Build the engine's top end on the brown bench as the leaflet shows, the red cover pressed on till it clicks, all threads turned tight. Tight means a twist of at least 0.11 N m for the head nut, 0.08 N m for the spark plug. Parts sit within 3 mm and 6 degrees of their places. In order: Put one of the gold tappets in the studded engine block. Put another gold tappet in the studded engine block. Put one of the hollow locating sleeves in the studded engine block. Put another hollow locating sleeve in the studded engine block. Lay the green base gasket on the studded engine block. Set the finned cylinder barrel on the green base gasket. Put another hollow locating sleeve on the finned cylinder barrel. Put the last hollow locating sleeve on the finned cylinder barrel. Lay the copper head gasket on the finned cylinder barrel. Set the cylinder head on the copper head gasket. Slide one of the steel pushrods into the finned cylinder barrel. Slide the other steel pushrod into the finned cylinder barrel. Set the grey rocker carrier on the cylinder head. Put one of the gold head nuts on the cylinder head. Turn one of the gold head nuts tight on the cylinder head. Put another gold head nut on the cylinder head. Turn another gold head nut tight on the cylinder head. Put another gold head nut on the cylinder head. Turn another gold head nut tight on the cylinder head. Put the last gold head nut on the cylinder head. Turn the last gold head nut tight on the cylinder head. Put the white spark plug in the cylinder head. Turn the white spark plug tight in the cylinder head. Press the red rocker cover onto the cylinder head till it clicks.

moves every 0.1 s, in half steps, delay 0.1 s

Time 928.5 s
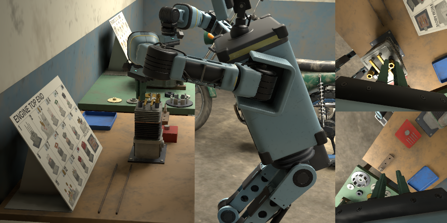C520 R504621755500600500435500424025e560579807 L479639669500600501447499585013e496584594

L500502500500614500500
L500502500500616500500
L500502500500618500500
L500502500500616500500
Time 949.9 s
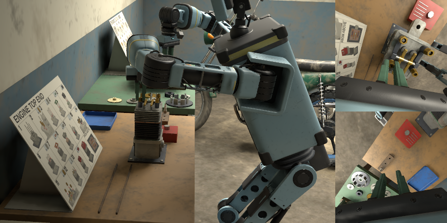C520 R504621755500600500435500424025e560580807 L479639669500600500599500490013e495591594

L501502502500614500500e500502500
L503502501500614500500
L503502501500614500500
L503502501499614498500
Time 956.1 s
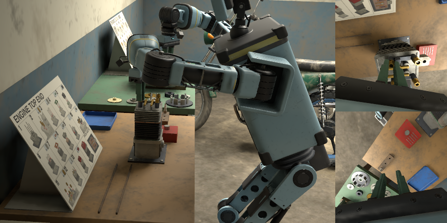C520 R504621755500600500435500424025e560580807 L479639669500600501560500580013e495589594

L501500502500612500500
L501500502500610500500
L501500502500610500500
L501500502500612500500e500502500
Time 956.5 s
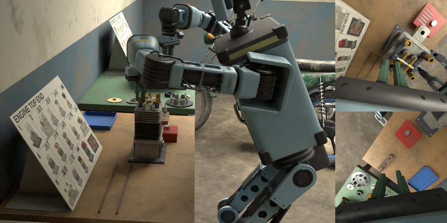C520 R504621755500600500435500424025e560580807 L479639669500600501600500508013e495591594

L501500502500612500500
L501500502500610500500
L501500502500610500500
L503500501500610500500
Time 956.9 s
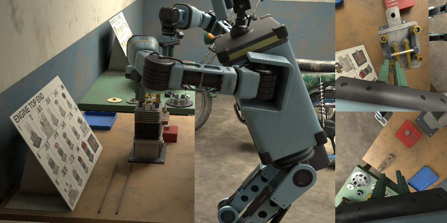C520 R504621755500600500435500424025e560579807 L479639669500600501572500431013e495592594

L503502501500612500500
L503502501500612500500
L503502501500610500500
L503502501500610500500e499502503
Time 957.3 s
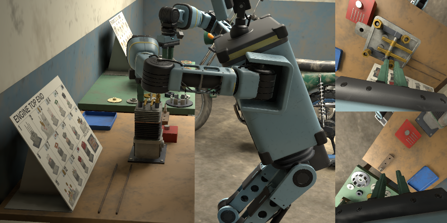C520 R504621755500600500435500424025e560579807 L479639669500600501496501400013e495594594

L503502501500612500500
L503502501500612500500
L503502501500586500500
L503502501499542498500
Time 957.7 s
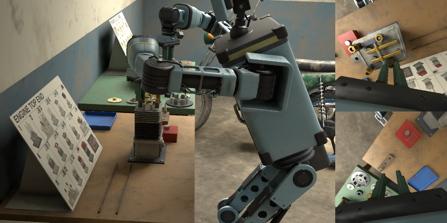C520 R504621755500600500435500424025e560580807 L479639669500600501428501431013e495595594

hold
hold
L503502501500502500512
hold
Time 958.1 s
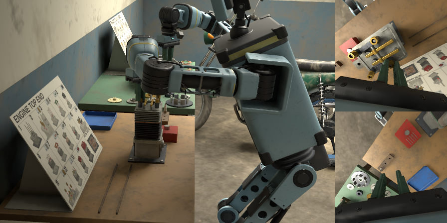C520 R504621755500600500435500424025e560580807 L479640669500600501424501435020e495595594

L500500500
hold
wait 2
R499534520500488500505 L500470496500496500500
R498568541500476500500 L503444484500492500500
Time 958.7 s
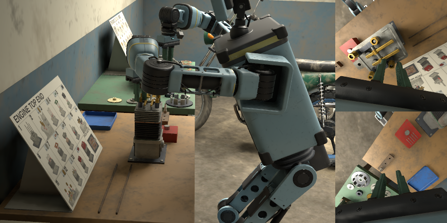C520 R504622755500600500436500423025e561582808 L479639669501600501424501435025e495594594

R502590557500468500500 L509450450498476501500
R502602561500464500500 L517472415498458501500e519480418
R500606562500462500500 L520482394500448500500
R500604562501462502500 L521486390502446499500
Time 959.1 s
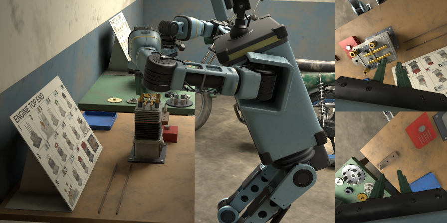C520 R504643768500600500457500410030e569593812 L481629656499600500441500419025e499589579

R500606564501462502500 L521488390499444498500
R500602562500464500500 L521488392499444498500
R501586553500470500500 L523488389500444500500
R500564540501476502500 L522488387498446501500e566498407
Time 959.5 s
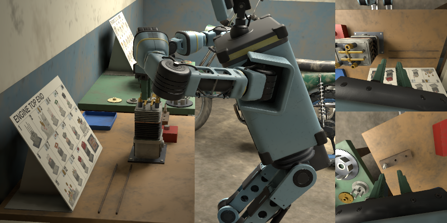C520 R504666782501600500483500401030e574599813 L486627631499600501480501402025e510590556

R500534522 L523488389499446498500e571496416
R500510506 L521488392499444498500e577498420
R500500500500500500500 L520486392499446498500
L519488397499450498500
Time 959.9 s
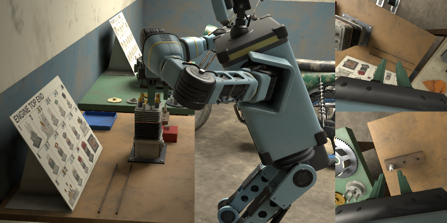C520 R504672786500600500492500400030e575600813 L491624607499600500522501403025e527590539

L517490415500458500500
L514494439498470501500
R498500501 L506496470497484499500
hold
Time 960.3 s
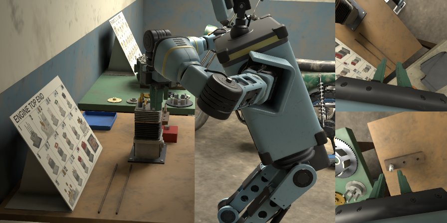C520 R504672786500600500492500400030e575600813 L495622590499600500549500413025e538592531

L497500499
hold
R502504499
R499524498
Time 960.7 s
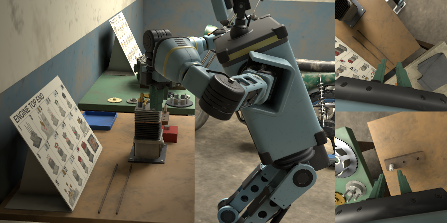C520 R504672786500600500492500400030e575600813 L495622590500600499549500413025e538592532

R499546498
R498552501
R500552500
R500550500
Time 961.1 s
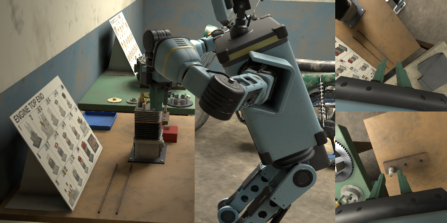C520 R504682786500600500492500400030e571601813 L495622590500600499549499413025e538592532

R500544500
R499524498501498502500
R500508500
R500500500500500500500
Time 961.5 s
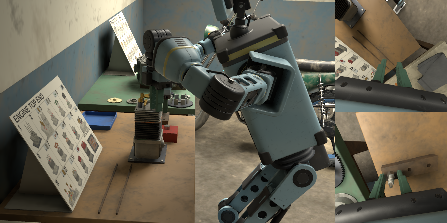C520 R504689786499600501493501400030e569602812 L495622590500600499549499413025e538592532

hold
hold
R500500500500500500470
hold
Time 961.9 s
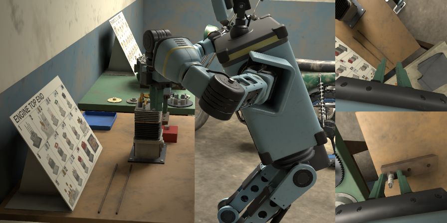C520 R504690786500600501492501400029e569602812 L495622590500600499549500413025e538592532

hold
hold
hold
hold
R501466502
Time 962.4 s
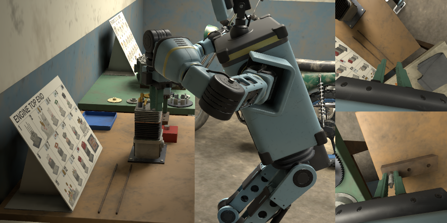C520 R504689786500600501492501400015e569602812 L495622590500600499549500413025e538592532

R501432502500494500500
R500422500500478500500
R499430498500466500500
R499450496500466500500
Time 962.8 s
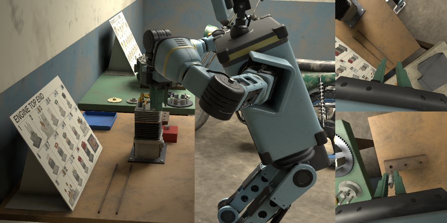C520 R504674786499600500507501400015e574601813 L495622590500600499549500413025e538592532

R498468494499468498500
R497470480501452497500
R493464460500432500500e478484500
R489464442500416500500e466478496
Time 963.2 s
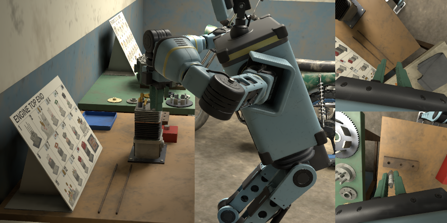C520 R503666781500600500544500410015e573599813 L495622590500600499549499413025e538592532

R486466433500410500500e457478493
R487472424500408500500e451480488
R485472420500406500500e444478487
R484474418500406500500e439476480
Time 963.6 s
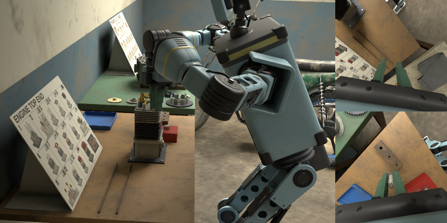C520 R500659765500600500592500460015e562594810 L495622590500600499549499413025e538592532

R486476416500406500500e438474476
R486476416500406500500e436474473
R486474418500408500500e434476465
R484476418500408500500e435478462
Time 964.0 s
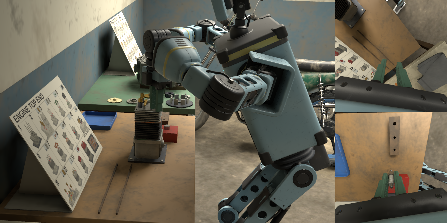C520 R497654746500600500595500531015e547588803 L495622590500600499549499413025e538592532

R484476416497406499500e435476456
R484474416497406499500e438474453
R484476418500406500500
R484476416501406502500
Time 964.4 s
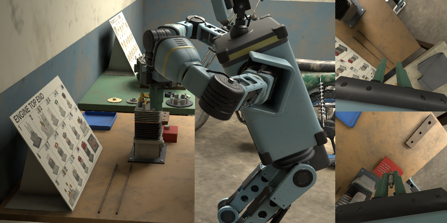C520 R493649727501600500550500586015e533583793 L495622590500600499549499413025e538592532

R484476416498406501500
R486476418498408501500e447486439
R486476418498408501500e452480435
R484476416500408500500 Le502500499
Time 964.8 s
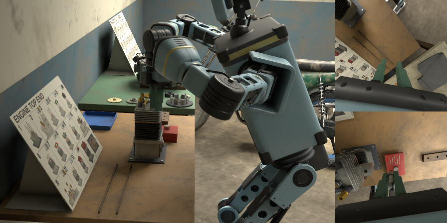C520 R490643708500600500481500598015e521580779 L495622590500600499549499413025e538592532

R486480422500412500500
R489498442498436501500 L500498500
R494522468498462501500
R495518487498482501500
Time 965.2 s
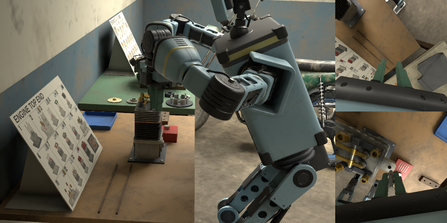C520 R488643695500600500437501577015e514581768 L495622590500600499549499413025e538592532

hold
hold
L500500500
R501502502
R501510502
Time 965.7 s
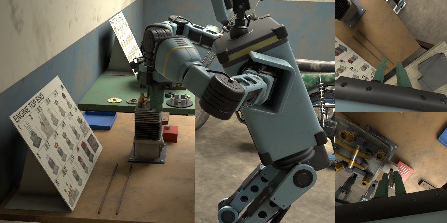C520 R488644695500600499435501576015e513582768 L495622590500600499549500413025e538592532

R500518500
R500520500
R500520500503500501500
R500512500
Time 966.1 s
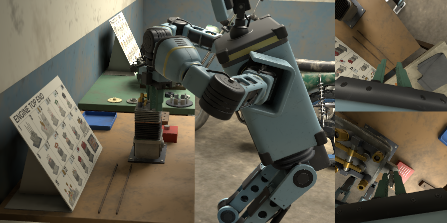C520 R488648695500600500435500576015e513584768 L495622590500600499549500413025e538592532

R500504500500500500500
hold
hold
R500502500500548500500e500492500
R500502500500596500500
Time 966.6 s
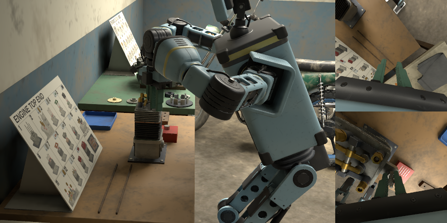C520 R488648695500600500439500579015e513583767 L495622590500600499549500413025e538592532

R500504500500612500500e502490499
R500504500500614500500
R501504502500614500500e504484499
R501504502500614500500
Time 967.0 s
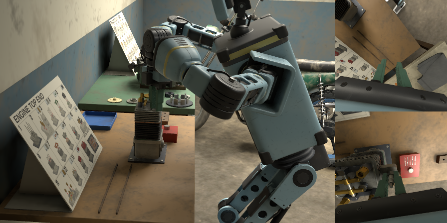C520 R488648695500600500519500598015e513581767 L495622590500600499549500413025e538591532

R501504502500614500500e504484499
R501504502500614500500
R501504502500614500500e502486495
R501504502500614500500
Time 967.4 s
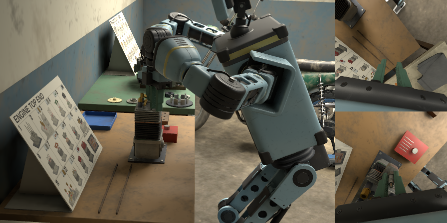C520 R488648695500600499587500549015e514577766 L495622590500600499549500413025e538591531

R501504504500614500500e504480494
R501504504500614500500
R501504504502614499500
R503504503501616497500e504482492
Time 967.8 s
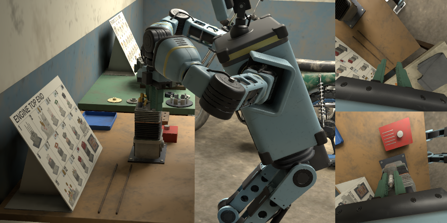C520 R487648695499600499594500465015e514574765 L495622590500600499549500413025e538591532

R503504503500616500500
R503504503500614500500e505478490
R503504503499614498500
R503504503499614498500e505480490
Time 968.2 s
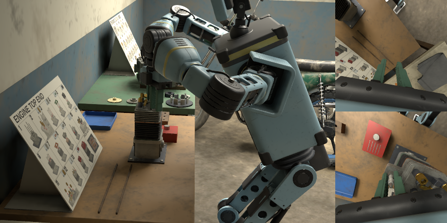C520 R487648695499600499533500405015e516569763 L495622590500600499549500413025e538591532

R503504501499614498500
R503504501501614497500e505476485
R504504500499614498500
R504504500500614500500e507474485
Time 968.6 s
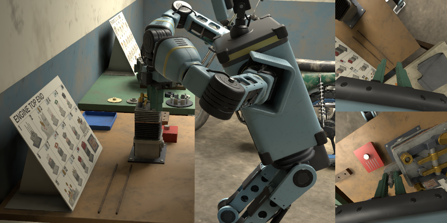C520 R487648695499600500449499414015e517564761 L495622590500600499549500413025e538591532

R503504501499614498500
R503504501499606498500e508474480
R503504501500566500500
hold
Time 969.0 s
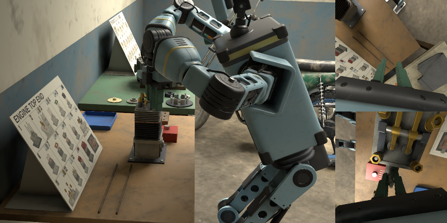C520 R487648695499600499403499477015e519558757 L495622590500600499549499413025e538591532

hold
hold
R503504501502500499510
R503504501502500499509
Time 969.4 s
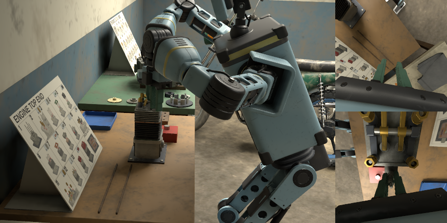C520 R487648695499600500402499481015e519558757 L495622590500600499549500413025e538591532

hold
hold
R499500498499472498500e492522514
R499500498499426498500
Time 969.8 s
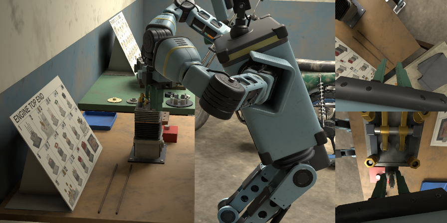C520 R488649695500600500404500473024e518560758 L495622590500600499549500413025e538591532

R498500501500396500500
R500498500500388500500
R500500500500386500500
R500500500500386500500e495524515
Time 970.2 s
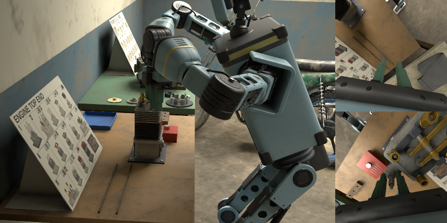C520 R488649695500600500455500411024e516568762 L495622590500600499549500413025e538591532

R500500500500386500500
R500500500500386500500e497516510
R500500500500388500500
R500500500500386500500e496518506
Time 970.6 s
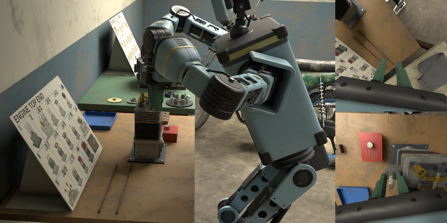C520 R488648695500600500539500408024e515572765 L495622590500600499549500413025e538591532

R500500500500386500500
R500498500500386500500e496520506
R500500500502386499500
R500500500502386499500e497512503
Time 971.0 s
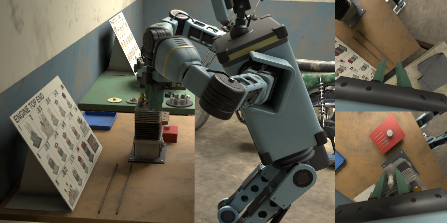C520 R488648695500600500596500471024e514577766 L495622590500600499549500413025e538591532

R500500500500388500500
R500500500500388500500e497516503
R500502500500386500500
R500498500500386500500e498510501
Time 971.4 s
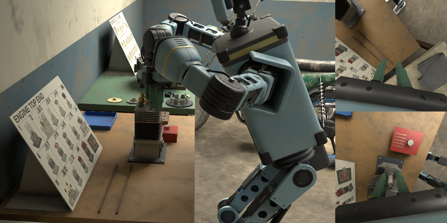C520 R488648695500600500584500554024e513580767 L495622590500600499549499413025e538592532

R500500500500386500500
R500500500500386500500e497514503
R500500500500386500500
R500500500500386500500e498508501
